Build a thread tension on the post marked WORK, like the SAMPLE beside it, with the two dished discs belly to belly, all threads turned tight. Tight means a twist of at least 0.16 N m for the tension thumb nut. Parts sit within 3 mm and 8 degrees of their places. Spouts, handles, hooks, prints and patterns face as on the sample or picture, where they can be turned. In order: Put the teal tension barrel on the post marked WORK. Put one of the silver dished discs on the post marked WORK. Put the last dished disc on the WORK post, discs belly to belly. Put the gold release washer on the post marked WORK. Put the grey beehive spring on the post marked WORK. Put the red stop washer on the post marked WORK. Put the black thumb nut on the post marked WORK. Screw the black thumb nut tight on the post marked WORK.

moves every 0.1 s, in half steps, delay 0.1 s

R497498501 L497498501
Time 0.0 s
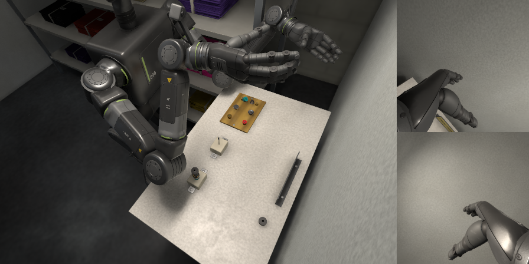C554 R534571354596489527527496404096t515488623i521606624m504606625r487607622l472604602e462644329 L585618409494491401406468509096t515512623i521394624m504394625r487393622l472396602e512674453

B498497500
B492491499
B484481498
B475471496
B468463496
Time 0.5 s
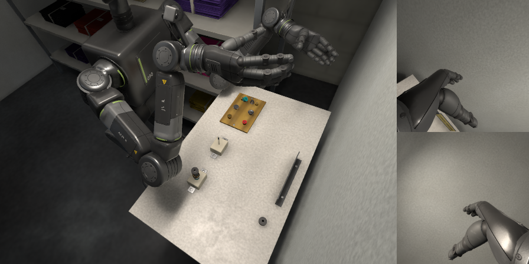C554 R526571351596490526526496404096t515488623i521606624m504606625r487607622l472604602e452644325 L578618405494491401406467509096t515512623i521394624m504394625r487393622l472396602e503674449

B463458495
B459453494
B457450494
B457449494
B457450494
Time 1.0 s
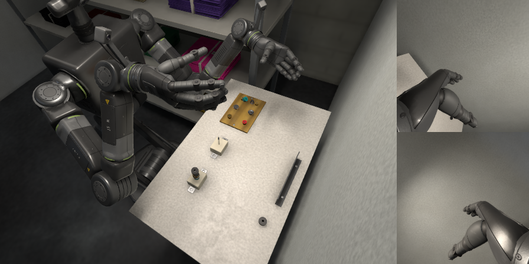C554 R493571337596490524524496403096t515488623i521606624m504606625r487607622l472604602e420644313 L545618389492491401406467511096t515512623i521394624m504394625r487393622l472396602e473674435

B460454495
B465460496
B471466496
B478475496
B486484498
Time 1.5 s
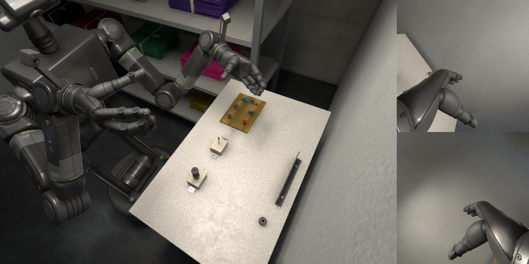C554 R465571325597489523523496403096t515488623i521606624m504606625r487607622l472604602e394644303 L519617377490491401406468512096t515512623i521394624m504394625r487393622l472396602e449674425

hold
hold
hold
hold
hold
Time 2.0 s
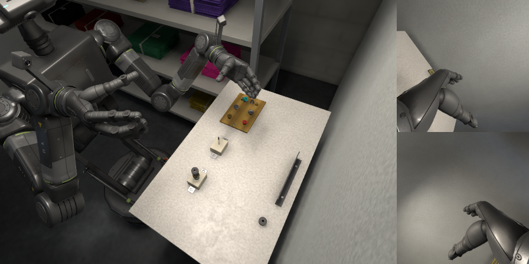C554 R466571325597490523522496403096t515488623i521606624m504606625r487607622l472604602e392644303 L519618377490491401406467513096t515512623i521394624m504394625r487393622l472396602e447674424

hold
hold
hold
hold
hold
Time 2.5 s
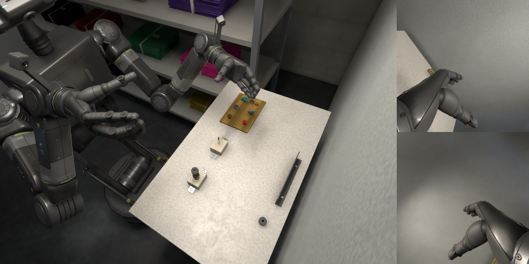C554 R464571325597490523522496403096t515488623i521606624m504606625r487607622l472604602e391644302 L518618377490491401406467513096t515512623i521394624m504394625r487393622l472396602e447674424

hold
Lm500501500
Li498500500m500515500r500508501l500501501
Li496500500m500547485r500538496l502520507
Li495500500m501554465r502562471l505552498
Lm502539454r503552451l507561471
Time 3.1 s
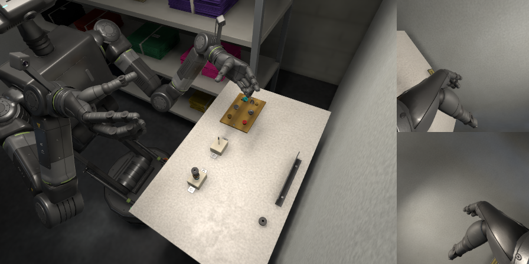C554 R464571325597490523522496403096t515488623i521606624m504606625r487607622l472604602e391644302 L518618377490491401406467513079t515512623i517394624m504441609r487436614l474423609e447674424

Li498500500m502516466r503524452l505539452
Lr501504474l502512465
Ll500499484
Ll501500497
L503506510502500501500t500495501i500505501m500500499r500500499l500499497e503506514
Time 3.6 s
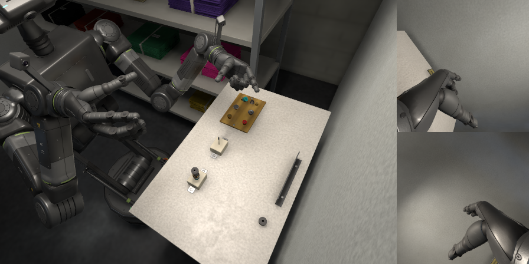C554 R464571325597490523522496403096t515488623i521606624m504606625r487607622l472604602e391644302 L518618377490491401406467513072t515512623i515394624m506457575r490460567l479461562e447674424

L511520523506500502500t500489502i500511502e511514540
L517532534514498503500t500488501i500512501e522516566
L516534536525496507500t500489499i500513494e537508584
L513534533534494511500t500490494i500511490e544494593
L513532528539494510500t500489487i501511483e547482592
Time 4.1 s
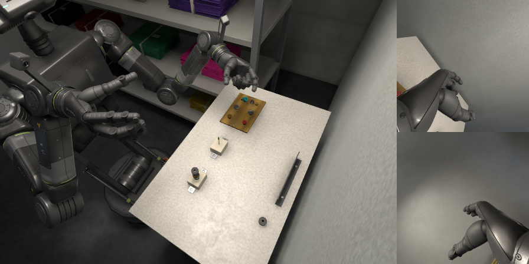C554 R465571325597490523522496403096t515488623i521606624m504606625r487607622l472604602e391644302 L522626384493507401408461504044t515495623i515415620m506456574r490460566l478461560e453675441

L513532528539494510500t501489484i501510488e544474578
L513534528539494510500t501491488i501509493e535472554
L514532526539494510500t500495494i500503499
L512532524539494510500t500497498i500503500
L512534526539494510500t500498500i500501500
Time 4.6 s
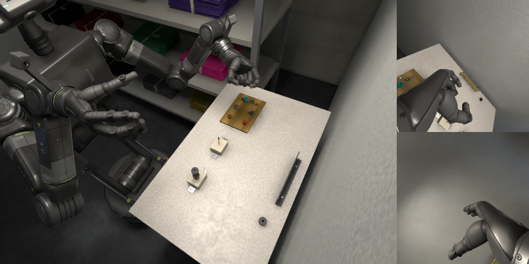C554 R465571325597490523522496403096t515488623i521606624m504606625r487607622l472604602e391644302 L526636391496540408412455484026t516482607i516426608m506456574r490460566l478461560e462668454

L512534526539494510500t500496499i501504499m500500499r500500499l501500499
L512532526539494510500t500498500i500501500m499500500r500499500l501500500
L512532524539494510500t500498499i500503499m499500500
L511534521537494509500t501494499i501506498m500500498r500499498l500500498
L511536523539494510500t501500500i500499500m501500500r499500500l500501500
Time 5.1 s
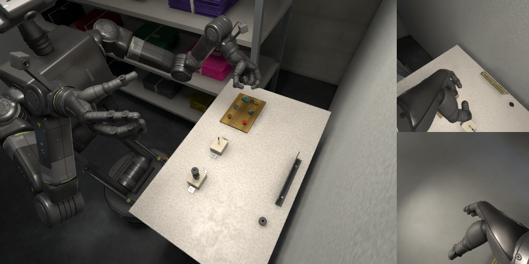C554 R465571325597490523522496403096t515488623i521606624m504606625r487607622l472604602e391644302 L530647398495568427418456464018t516477606i517431606m506456573r490459565l479461559e468661457

L511536523538494512500t500501501r500501501l500500501
L512534524539494510500l500500501
L513536522537494509500m500500501
L511536521537494509500
L511536521539494510500
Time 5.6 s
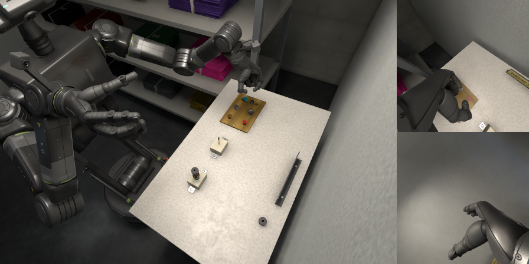C554 R465571325597490523522496403096t515488623i521606624m504606625r487607622l472604602e391644302 L533658405491588453424463446021t517478607i517428607m507457574r490460566l479461560e471654456

L509536521539494510500
L509538521539494510500e513468494
L509540521539494510500e515460499
L511542528535494509500e513466499
L512548532531494507500
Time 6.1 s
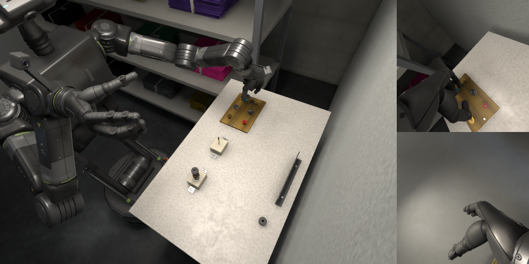C554 R465571325597490523522496403096t515488623i521606624m504606625r487607622l472604602e391643302 L536669412484597485430478432021t517478607i517428607m506457574r490460566l479461560e475646454

L509558538523496506500
L507566543
L504560542
L500540530
L497518514
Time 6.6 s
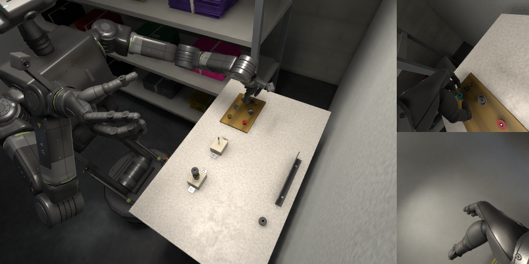C554 R465571325597490523522496403096t515488623i521606624m504606625r487607622l472604602e391644302 L538684422481598494432483429021t517478607i517428607m506457574r490460566l479461560e473650459

hold
L497500501
hold
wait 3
L496496499
L496494499
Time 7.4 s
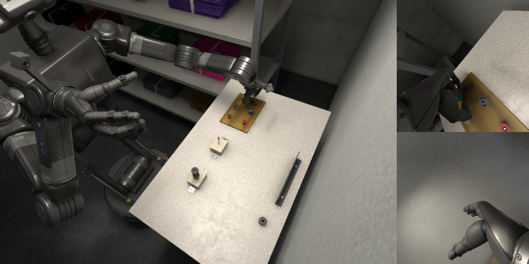C554 R465571325597490523522496403096t515488623i521606624m504606625r487607622l472604602e391644302 L538685422481598494432483429021t517478607i517428607m506457574r490460566l479461560e473651459

hold
L496496500
hold
hold
hold
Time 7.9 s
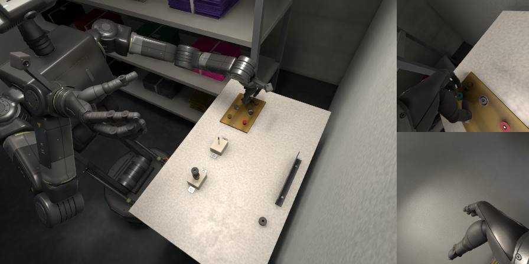C554 R465571325597490523522496403096t515488623i521606624m504606625r487607622l472604602e391644302 L538684422481598494432483429021t517478607i517428607m506457574r490460566l479461560e473651459

L487510523503502497500
L477526545507502494500
L474540548
L483542530501502496500
L488536515
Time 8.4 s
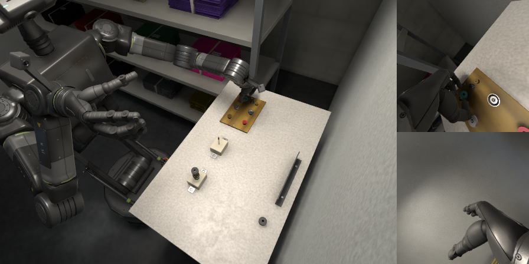C554 R464571325597490523522496403096t515488623i521606624m504606625r487607622l472604602e391644302 L534692430484599497430487429021t517478607i517428607m506457574r490460566l479461560e469658469

L493520506
L496506500
hold
hold
L498498499
hold
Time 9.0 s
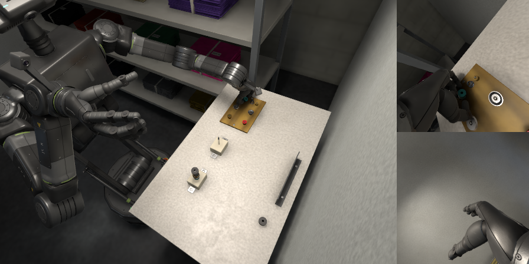C554 R465571325597490523522496403096t515488623i521606624m504606625r487607622l472604602e391644302 L533695431485599497430487429021t517478607i517428607m506457574r490460566l479461560e468659470

Lt501495500i501504501
hold
Li500505500
Lt500498500i500505500
Li500505500
Lt500498500i501505500
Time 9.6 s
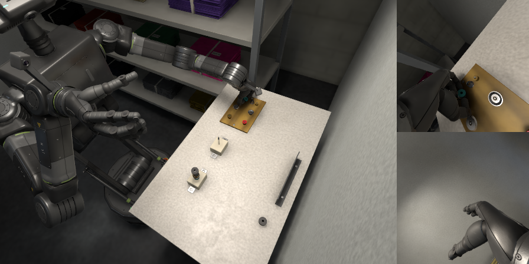C554 R465571325597490523522496403096t515488623i521606624m504606625r487607622l472604602e391644302 L533695431485599497430487429012t517473607i518436608m506457574r490460566l479461560e468659470

Lt500497500i501505500
Lt500496500i500505500
Lt500500499i500501499
Lt500498498i500503498m500500498r500499498l500500499
Lt501495497i501505496m500500497r500500497l501500497
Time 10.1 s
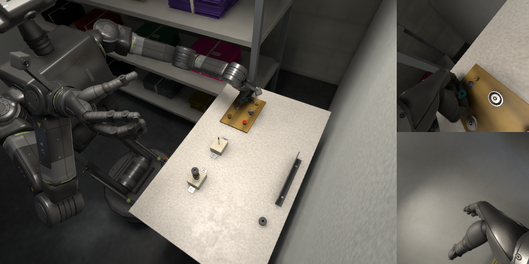C554 R465571325597490523522496403096t515488623i521606624m504606625r487607622l472604602e391644302 L533695431485599497430487429009t517471607i518439608m507457574r490460566l479461559e468659470

Lm500500497r500500497
L496486499t500494498i501507497m500500497r500500497l501500497
L493466495t500496499i501506498m500500497r500500497
L486448486496504499500t500498499i501505499m500500497r500500497l500500498e509482503
L474442473491512495500t500499499i501504499m500500497r500500497l500500498
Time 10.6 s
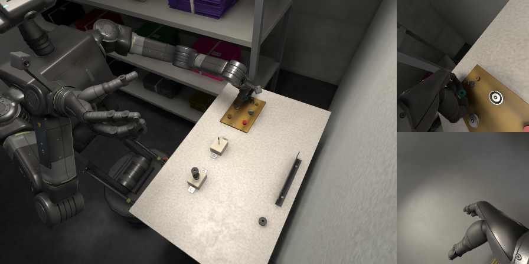C554 R465571325597490523522496403096t515488623i521606624m504606625r487607622l472604602e391644302 L532690430485599497430487430007t518469607i518439608m507456569r491460561l479461555e469657470

L465446463484520492500i501504498m500500497r500499498l500499498
L462454458480526490500l500499499
L460464458478530490500i500505498r499498500
L460470453477532487500i500504498m500500501
L460474453477530487500
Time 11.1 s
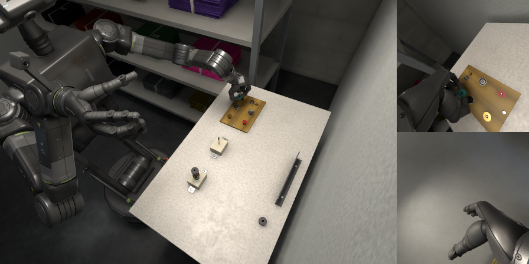C554 R465571325597490523522496403096t515488623i521606624m504606625r487607622l472604602e391644302 L523679419492598483414484451007t518470607i518439608m507456566r490458559l479460553e467660475

L459476450477530487500
L461480451476530489500
L459484449476530489500
L459484449476530489500e485516518
L460486447477532487500
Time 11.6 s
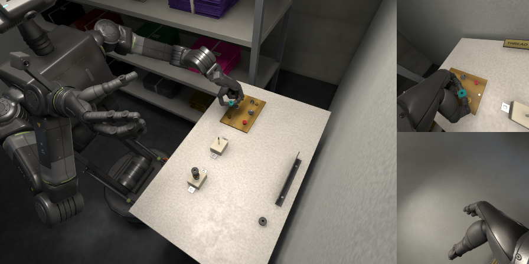C554 R465571325597490523522496403096t515488623i521606624m504606625r487607622l472604602e391644302 L513674405495593465403487478007t518470607i518439608m507456567r490458559l479460554e463665479

L464490448477530487500
L465492446474530488500
L465496446474530488500
L465498444477530487500
L468502441481526489500
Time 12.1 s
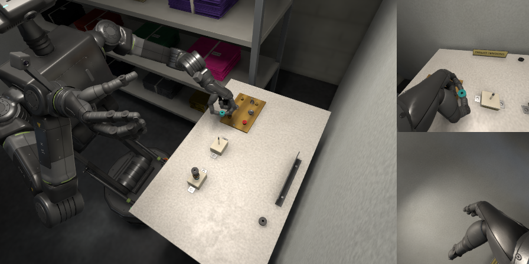C554 R465571325597490523522496403096t515488623i521606624m504606625r487607622l472604602e391644302 L505673390493585448400496507007t518470607i518439608m507456567r490458559l479460554e458670482

L472506438488516493500
L480508446494508498500
L487508459
L494506476498500499500
L497502490
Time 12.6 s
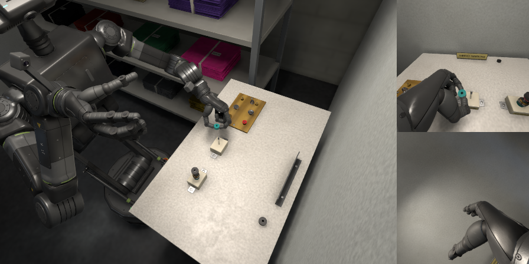C554 R465571325597490523522496403096t515488623i521606624m504606625r487607622l472604602e391644302 L500675378491582443401500515007t518470607i518439608m507456567r490458559l479460554e456674475

hold
hold
hold
hold
hold
L499498502
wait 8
L497500480505500491500
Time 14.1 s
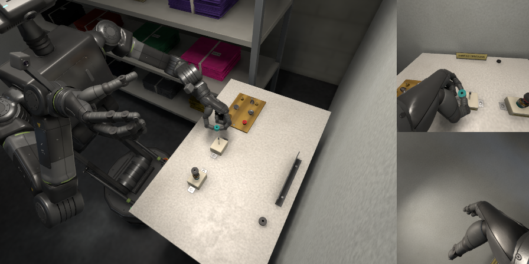C554 R465571325597490523522496403096t515488623i521606624m504606625r487607622l472604602e391644302 L501675378491582443401500515007t518470607i518439608m507456567r490458559l479460554e456674475

L498504461510500485500
L499508461507500486500
L502510477503500493500
L502508490
L501508496
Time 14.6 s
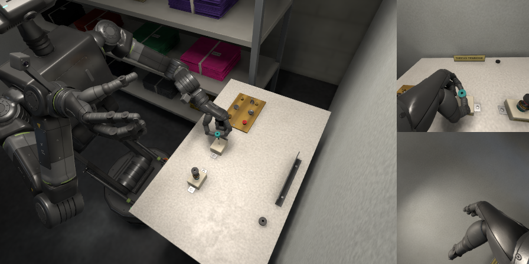C554 R465571325597490523522496403096t515488623i521606624m504606625r487607622l472604602e391644302 L501677371498585447401507516007t518470607i518439608m507456567r490458559l479460554e457675468

L500510500
L499512502
L497508501
hold
hold
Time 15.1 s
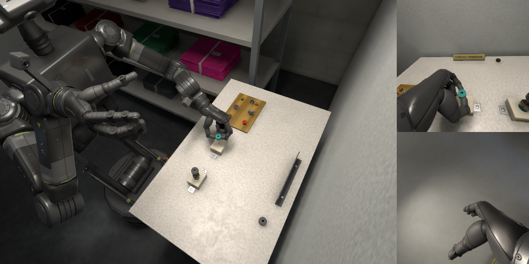C554 R465571325597490523522496403096t515488623i521606624m504606625r487607622l472604602e391644302 L502680371498585447401508515007t517470606i518439608m507456567r490458559l479460554e456676469

L497498501
hold
L497512501
L497536501e490508509
L497550501e487512512
L497546501i501506497
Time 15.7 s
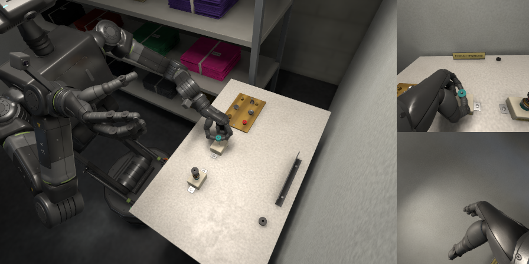C554 R465571325597490523522496403096t515488623i521606624m504606625r487607622l472604602e391644302 L502685371498585447402507516007t517469606i518438608m507456567r490458559l479460554e454677470

L497530501m500499499
L498512499
Lr500500499
Lt499498499i501507497m500500499l500499499
Lm500500498r500499498
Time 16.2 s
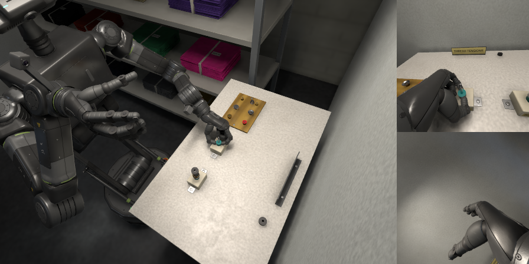C554 R464571325597490523522496403096t515488623i521606624m504606625r487607622l472604602e391644302 L502690371498585447402508516007t518469606i518439608m507455566r490458559l479460553e453678471

Lt500498499i501506497
Lt500499500i500502499m500500501r500500501
Lt500501500i500499500l500501501
Lt500502500i500499500
Lt500503501i500499500
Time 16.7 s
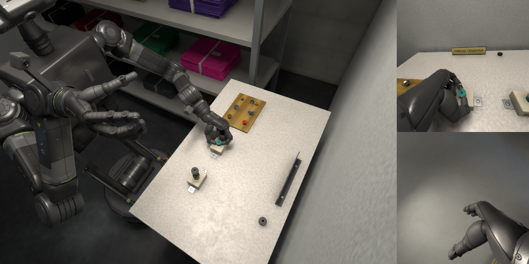C554 R465571325597490523522496403096t515488623i521606624m504606625r487607622l472604602e391644302 L502690371498585447402507516008t518469606i518437608m507455566r490458559l478459553e453678471

Lt500504501i500498500
Lt499507502i499493499m500500501r500501501l501500501
Lt498511501i499492499m500501504r500502503
Lt498511502m500500505r500502503l500500502
Lt498509500m500500505r500502503
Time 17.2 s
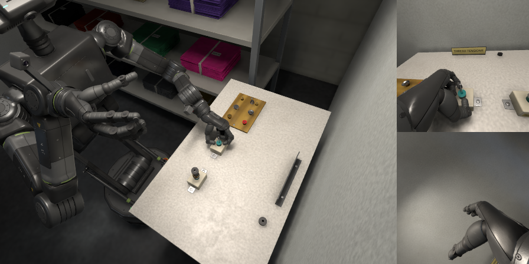C554 R464571325597490523522496403096t515488623i521606624m504606625r487607622l472604602e391644302 L502690371498585447402507516019t518477606i517429607m507456569r490460561l479460554e453678471

L498500506t498506500m500500504r500500502l500500502
L506492524503500499500t497504500r500500502
L517482547506500500500t498502500r500500502l500500502
L530476573515498499500t499500500m500500501r500500502
L537476589526498499500t501495500l500500502
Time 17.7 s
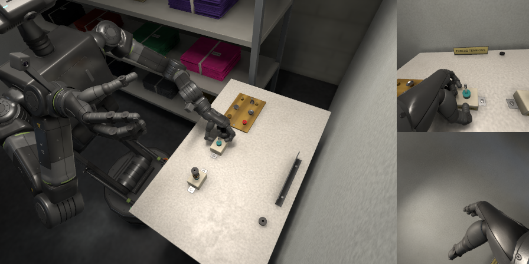C554 R465571325597490523522496403096t515488623i521606624m504606625r487607622l472604602e391644302 L504688377498586450401507516026t516484607i517428607m507456573r490461565l478460557e455675476

L541484596532498499500r500499501
L541488596533496502500l501501502e524452543
L541496596533496502500l501501501e521454542
L541500596533498502500
L539512596528498500500
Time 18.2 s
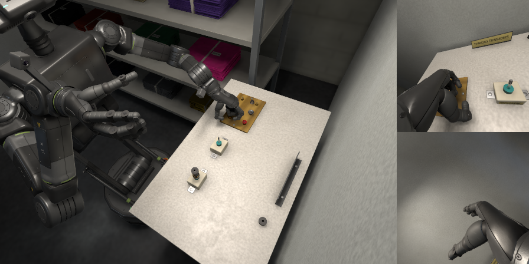C554 R465571325597490523522496403096t515488623i521606624m504606625r487607622l472604602e391644302 L515686402499597475401502514021t517479607i517428607m507456574r490460566l479461560e460664488

L537520590522498499500
L525530565
L515530540t500499500
L506524519
L502514507
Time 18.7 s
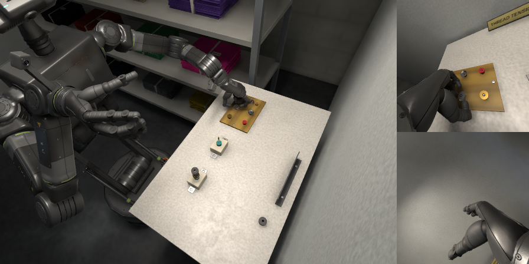C554 R465571325597490523522496403096t515488623i521606624m504606625r487607622l472604602e391644302 L522693420498599487401500514021t516478607i517428607m507456574r490460566l479461560e457662496

L499506502
hold
hold
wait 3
L496496499
hold
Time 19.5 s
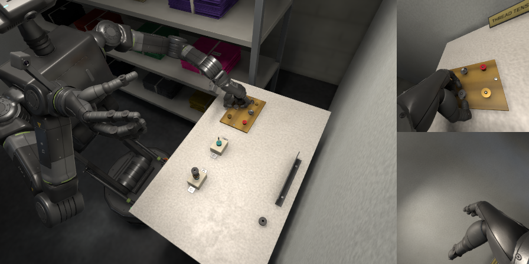C554 R465571325597490523522496403096t515488623i521606624m504606625r487607622l472604602e391644302 L523695421498599487401500513021t516478607i517428607m507456574r490460566l479461560e457662496

hold
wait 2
Lt501495499i501505500
hold
Lt501496500i501505500
Li500505500
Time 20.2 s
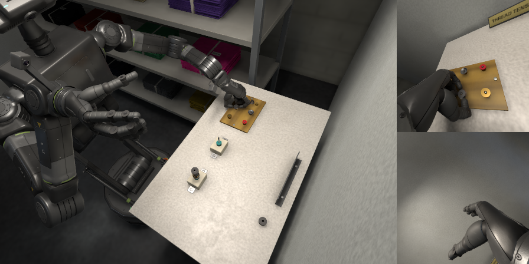C554 R465571325597490523522496403096t515488623i521606624m504606625r487607622l472604602e391644302 L522695421498599487401500513014t517473606i518433607m507456574r490460566l479461560e457662496

Li500505500
Lt500498500i500505500
Lt500497500i500499500
Lt500496500i500499500
L496498499t500499499i501503499
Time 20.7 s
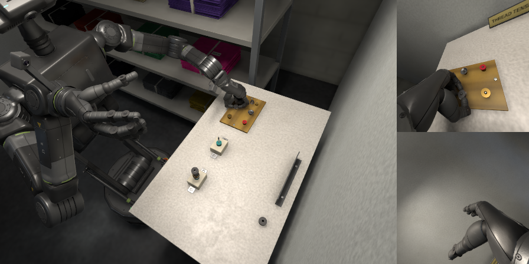C554 R465571325597490523522496403096t515488623i521606624m504606625r487607622l472604602e391644302 L522694421498599487401500513010t518471607i518435608m507456574r490460566l479461560e457662496

Lt500498498i501506498m500500498r500500498l500500498
L498492499m500500497r500500497
L498482499i500505498m500500497r500500497l500500497
L495468496t500498500m500500497r500500497
L492454488502502501500m500500497l500499498
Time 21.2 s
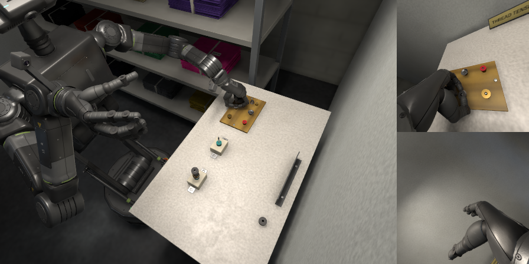C554 R465571325597490523522496403096t515488623i521606624m504606625r487607622l472604602e391644302 L522692420498599487401500513007t517469606i518439607m507456570r490460562l479461557e458661496

L482442468502504501500t500497499i500504499r500499498
L470436442503508499500l500499499
L461442421503510499500i501504499m500500499r500499499
L454448410503512499500e530494430
L452458405502512501500e528494425
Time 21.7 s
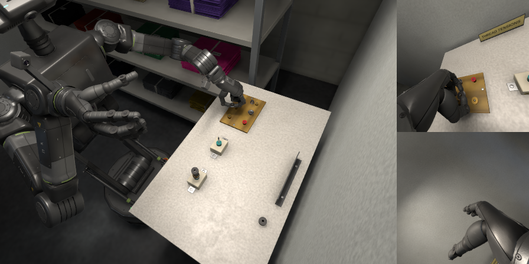C554 R465571325597490523522496403096t515488623i521606624m504606625r487607622l472604602e391644302 L515678405498599489402500520005t518468606i518440607m507456568r490459561l478459555e464660484

L453466403502512501500
L453474402502512501500
L455482402501512498500
L456494405501510498500
L462508413501508498500
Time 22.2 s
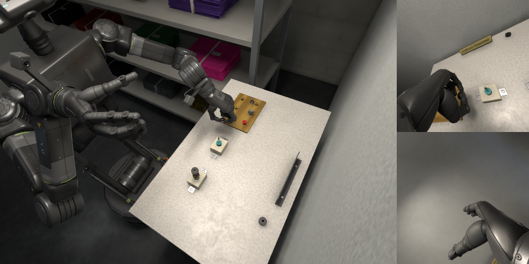C554 R465571325597490523522496403096t515488623i521606624m504606625r487607622l472604602e391644302 L504673381497600491405500530005t518468606i519440607m507456568r490459560l478459555e468660462

L474520437
L489524466
L498522489
hold
hold
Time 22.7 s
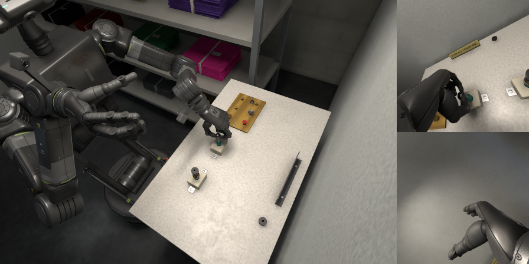C554 R464571325597490523522496403096t515488623i521606624m504606625r487607622l472604602e391644302 L501678372497600492405500532005t518468606i519440607m507456568r490459560l478459555e467662455

L499496502500500500500t501498499
hold
L500498500
L499500497
L501502496
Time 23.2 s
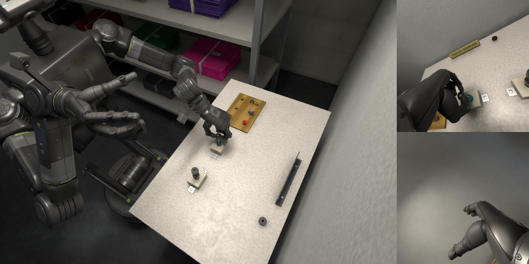C554 R464571325597490523522496403096t515488623i521606624m504606625r487607622l472604602e391644302 L501678371497600492405500532004t519468606i519440607m507456568r490459560l478459555e467662455

L501504498
L502506501
L499508502
L499508502
L499506502t500497499i500504499l501500499
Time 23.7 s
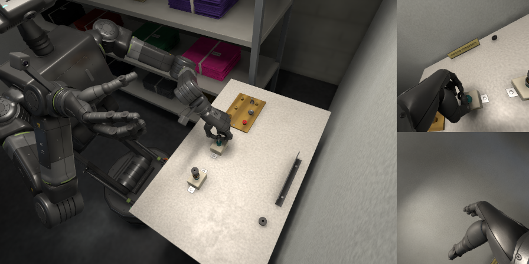C554 R464571325597490523522496403096t515488623i521606624m504606625r487607622l472604602e391644302 L502680371497600492405500532004t519468606i519440607m507456568r490459560l478459555e466662455

L499502502
Lr500500499
Lm500500499
hold
hold
L499518502
